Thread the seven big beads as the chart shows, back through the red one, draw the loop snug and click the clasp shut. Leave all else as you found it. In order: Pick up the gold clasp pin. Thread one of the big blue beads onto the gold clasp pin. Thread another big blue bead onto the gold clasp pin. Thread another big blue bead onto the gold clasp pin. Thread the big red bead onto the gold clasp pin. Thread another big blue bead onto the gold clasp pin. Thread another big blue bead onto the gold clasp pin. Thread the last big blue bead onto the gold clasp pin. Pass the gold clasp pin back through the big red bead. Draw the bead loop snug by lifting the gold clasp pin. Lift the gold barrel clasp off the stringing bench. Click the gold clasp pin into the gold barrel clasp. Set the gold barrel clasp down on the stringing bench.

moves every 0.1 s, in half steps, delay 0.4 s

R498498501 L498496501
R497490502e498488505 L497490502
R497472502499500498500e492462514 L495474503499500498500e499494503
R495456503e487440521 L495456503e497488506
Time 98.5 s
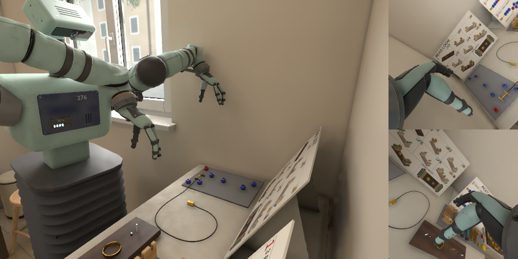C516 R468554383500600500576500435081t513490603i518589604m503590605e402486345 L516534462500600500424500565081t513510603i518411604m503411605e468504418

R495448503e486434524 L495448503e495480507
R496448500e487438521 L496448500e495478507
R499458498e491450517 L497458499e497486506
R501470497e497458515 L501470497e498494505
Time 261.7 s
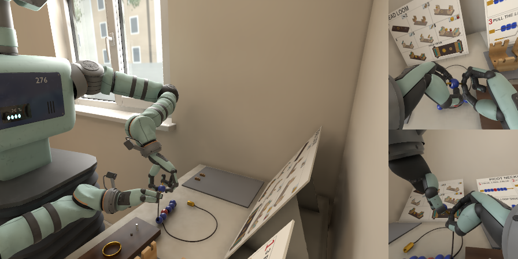C516 R477591383583539541556447436000t515532590i516542592m505537553e384581321 L477589388485592464401487510008t515476590i515447591m505463553e473529477

L496494497533506493500t499503500
L496494497534506495500t500501500i500498500
L499494498534504495500
L499492498534504495500
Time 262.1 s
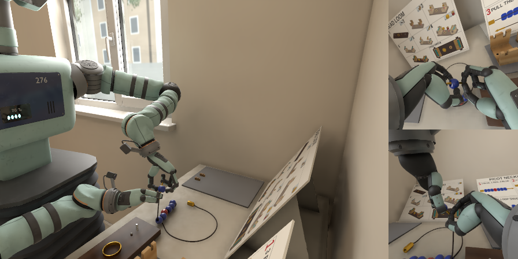C516 R477591383583539541556447436000t515532590i516542592m505538553e384581321 L477589388487598485401489511011t515477590i515445592m505463553e477526467

L497494499534506495500m500500502
L497492499534506495500m500501505
L499492498533506493500m500501506
L499492498531506494500m500500506
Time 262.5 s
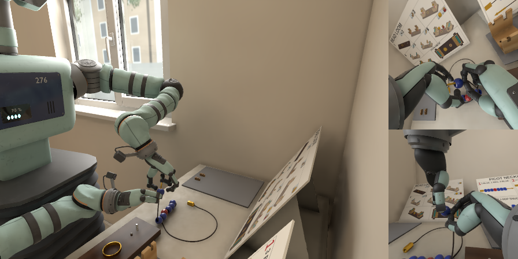C516 R477591383583538541556447436000t515531590i516542592m505538552e384581321 L477588389492599510401490512014t515479590i515443591m505463553e479521455

L500490500532506496500m500500504
L498490501532504496500
L498494501519502496500m500500501
Lm500500501
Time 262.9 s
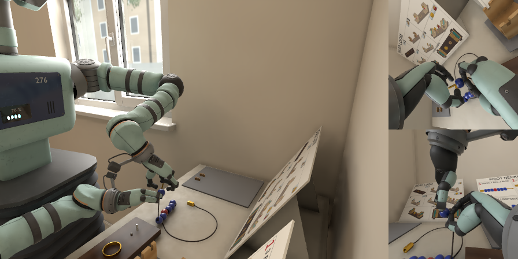C516 R477591383583539541556447436000t515531590i516542592m505538552e384581322 L477587389497594534401491515013t515479590i515442591m505464559e479517442

hold
hold
hold
hold
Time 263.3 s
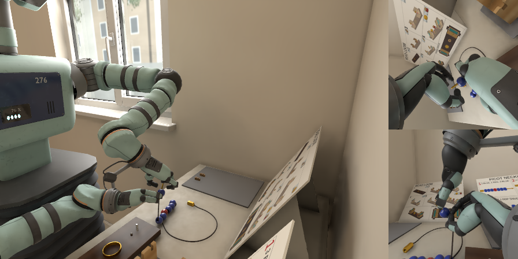C516 R477591383583539541556447436000t515531590i516542592m505538552e384581321 L477586390500586550402491516013t515479590i515442591m505464562e478514435

hold
hold
hold
L497498502t500498500i500502500
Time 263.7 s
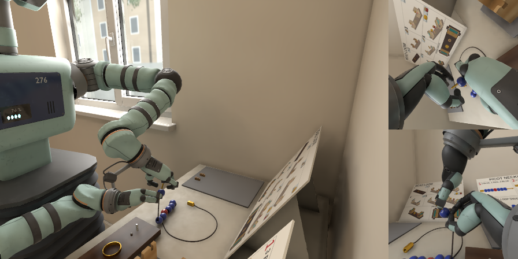C516 R477591383583539541556447436000t515531590i516542592m505538552e384581321 L477586390500587550402491516013t515479590i515442591m505464562e478514435

Lt500495500i500505500
hold
L498498501i500505500
Lt500498500i501505500
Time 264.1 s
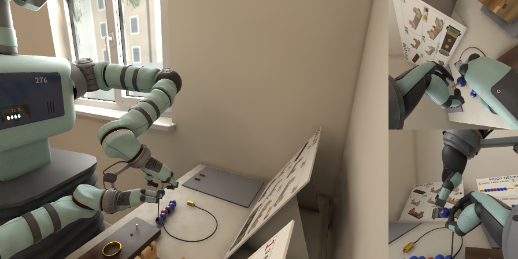C516 R477591383583539541556447436000t515531590i516542592m505538552e384581321 L477586390500587550402491516013t515479590i515442591m505464562e478514435

Li501505500
Lt500498500i501505500
Lt500497500i500505500
Lt500497500i500505500
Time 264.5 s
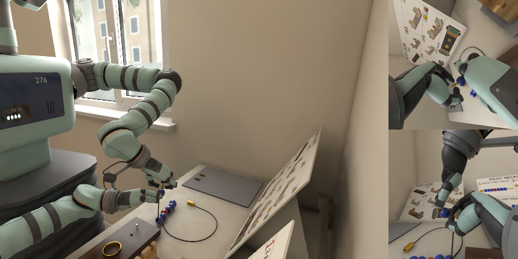C516 R477591383583539541556447436000t515531590i516542592m505538552e384581321 L477586390500587550402491516006t515474590i515448592m505464562e478514435

Lt500496500i500504500
Lt500496500i500500499
Lt500496500i500499500
Lt500496500
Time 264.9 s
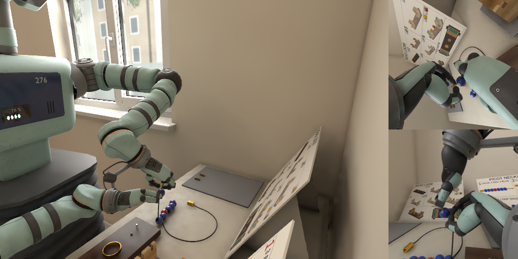C516 R477591383583539541556447436000t515531590i516542592m505538552e384581321 L477586390500587550402491516000t515472591i516454592m505464562e478514435

Lt500496500
Lt500499499i500502499
Lt500496496i501507496m500500498
Lt501492494i502511493m500500497
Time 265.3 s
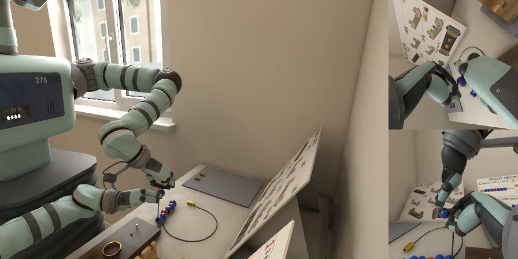C516 R477591383583539541556447436000t514531590i516542592m505538552e384581321 L477586390500587550402491516000t515468591i516455592m505464562e478514435

Lt501490494
Lt502489494m500500497
Rt501505498i501494496
Rt500501500i500500501 Li501511493m500500497
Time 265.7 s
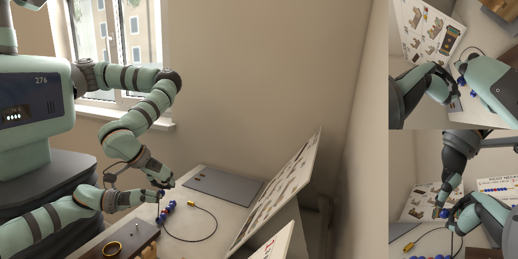C516 R477591383583539541556447436000t514531590i516542592m505538552e384581321 L477586390500587550402491516000t515467590i516455592m506463561e478514435

Rt500499500i500501500
Rt500498499i500502500
Rt500497500i500503500 Lm500500498
Rt500497500i500503501
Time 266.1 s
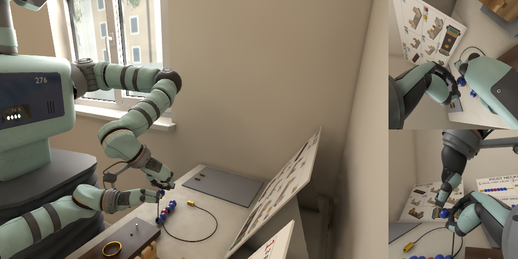C516 R477591383583539541556447436000t514530591i516542592m505538552e384581321 L477586390500587550402491516000t515467591i517455592m506463558e478514435

Rt500492500i499511500m500499504
Rt499488500i498515499m500500505 Lm500499498
Rt499489501i498514499m500500505
Rt499494500m500500505
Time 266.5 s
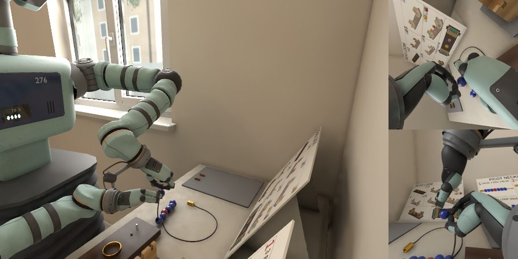C516 R477591383583539541556447436001t514528590i516544592m505538552e384581321 L477586390500587550402491516000t515467591i516455592m506463555e478514435

Rt500499500m500499504
Rm500499504
hold
hold
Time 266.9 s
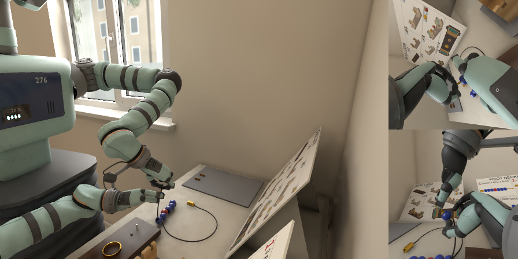C516 R477591383583539541556447436020t513517591i514560592m505538558e384581321 L477586390500587550402491516000t515467591i516455592m506462553e478514435

R497502504500496500500t501505500i500495500
R498506505499492503500
Ri500495500
R498498501500498500500t500503500i500495500
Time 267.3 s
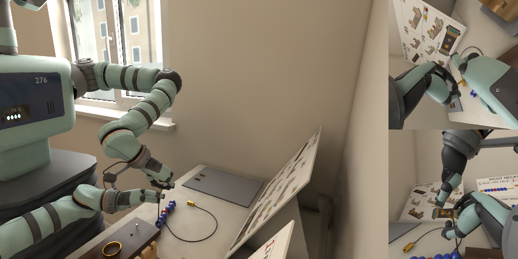C516 R477591383583539541556447436020t514517591i514562592m505537562e384581321 L477586390500587550402491516000t515467591i516455592m506462553e478514435

R497498499i501495500
Rt500502500i501495500
Rt500503500i500495500
Rt500503500i500495500
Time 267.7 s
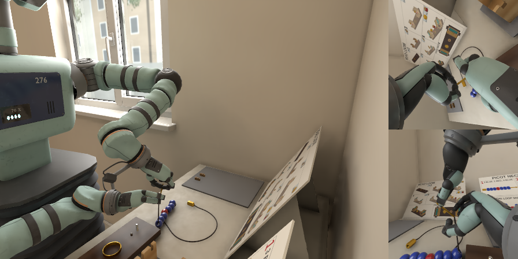C516 R477592384581540544559448438013t514521591i514556592m505537562e384581320 L477586390500587550402491516000t515467591i516455592m506462553e478514435

Rt500503500i500495500
Rt501503500i501495500
Rt501503500i501495500
Rt500504499i501495499
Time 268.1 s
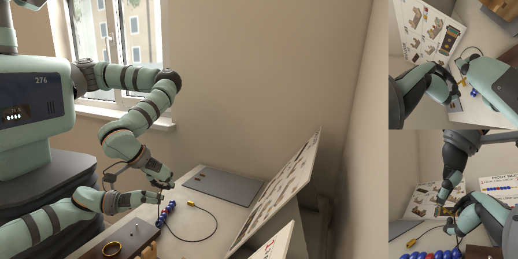C516 R477592384581539544559448439006t514525591i515550592m505537562e384581320 L477586390500587550402491516000t515467591i516455592m506462553e478514435

Rt500504499i500497499
Rt500505500i500500499
Rt500502500i500501500
Rt500502498i501495497m500500499
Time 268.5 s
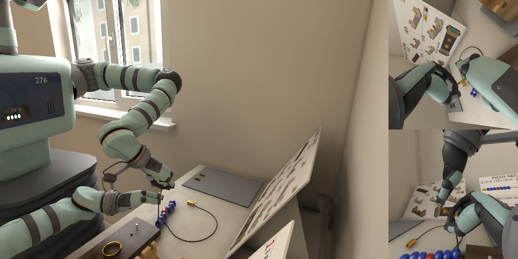C516 R477592384581539544559448438000t515528591i516545592m505537562e384581320 L477586390500587550402491516000t515467591i516455592m506462553e478514435

Rt501505496i502491495m500500497
Rt501509494i502489493
Rt501508495i502491494m500500497
Rt501510495i502490494m500500497
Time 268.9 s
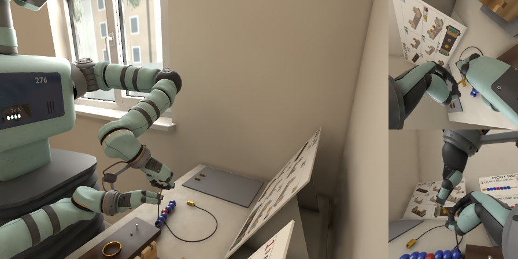C516 R477592384581539544559448439000t515531590i516544592m505537562e384581320 L477586390500587550402491516000t515467591i516455592m506462553e478514435

hold
Rm500500497
Lt501492496i501508495
Lt500497498i500503498
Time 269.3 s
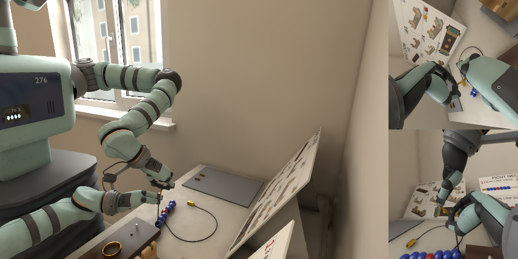C516 R477592384581539544559448438000t515531590i516542591m505537558e384581320 L477586390500587550402491516000t515467591i516455592m506462553e478514435

Rm500500498 Lt500501500i500499500
Lt500502500i500498500
Lt500502500i500497500
Rm500501498 Lt500503500i500497500
Lt500508500i499492500m500501504
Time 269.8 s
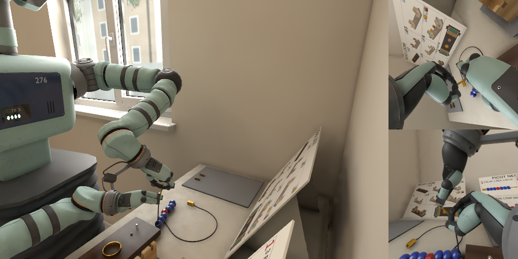C516 R477592384581539544559448438000t515531590i516542592m505537555e384581320 L477586390500587550402491516000t515467591i516455592m506462553e478514435

Lt499512500i498488499m500501506
Lt499511500i498488500m500501506
Lm500500505
Li499497500
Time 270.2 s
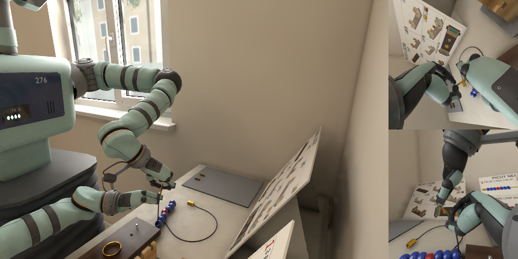C516 R477592384581539544559448438000t515531590i516542592m505538553e384581320 L477586390500587550402491516002t515471591i516451592m506463554e478514435

Lm500500502
L497496499
L497494499
L499492498
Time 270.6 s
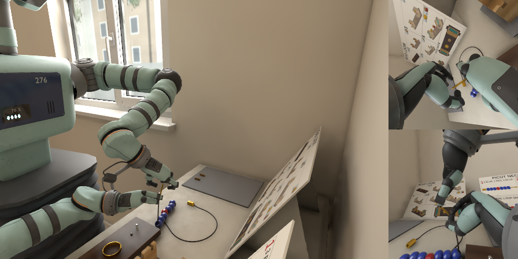C516 R477592384581539544559448438000t515531590i516542592m505538552e384581320 L477586390500587550402491516017t514481591i514439592m506464561e478514435

L499484498494502501500
R496496497 L500478500488502502500
R483494482500502500500 L503490514477504504500
R471494464499504498500 L505506529468504504500
R469494460499504498500 L503518535463506504500
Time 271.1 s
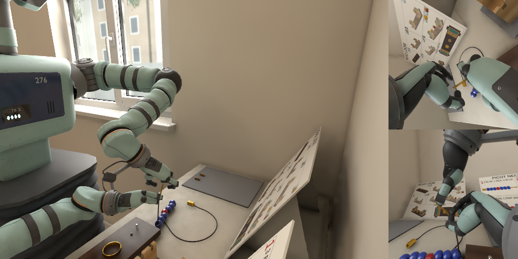C516 R477592384581539544559448438000t515531590i516542592m505538552e384581320 L477585390500587550402491516018t514482591i514439592m506464562e479513436

R473494467499504498500e475496472 L501526531462506505500
R482496480e489496484 L500530525463506507500
Re497498495 L500534521464506506500
L500538516463504504500
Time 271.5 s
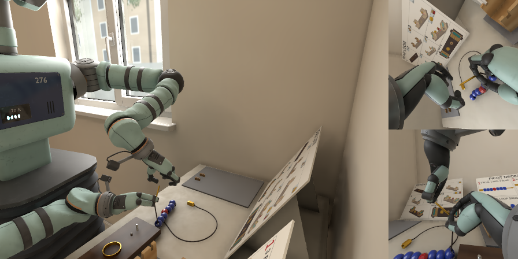C516 R473591378581539543558447438000t515531590i516542592m505538552e378581315 L478585393499595532403492521018t514482591i514439592m506464562e480518453

L498540513463506504500
L497540511463506504500
L497540511462504505500
L499542510462504505500
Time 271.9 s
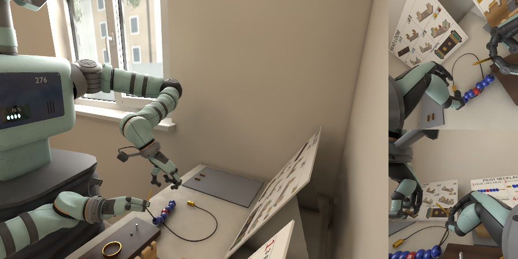C516 R470591375582539541557447437000t515531590i516542592m505538552e377580313 L479593397495600505404493527018t514482591i514439592m506464562e475526473

L499538510466506505500
L498524505479504503500
hold
L497498499
